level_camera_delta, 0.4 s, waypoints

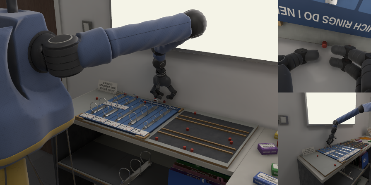R 146 776 1890, 15 94 31, -90 0 44, 22, tips 0 -23 159, 15 22 160, -15 21 160. Base. Camera 1599, 0 36 93, 100 1 0

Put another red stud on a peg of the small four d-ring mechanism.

R501512499500500500490t500504500i500494500m500495500 B500500500
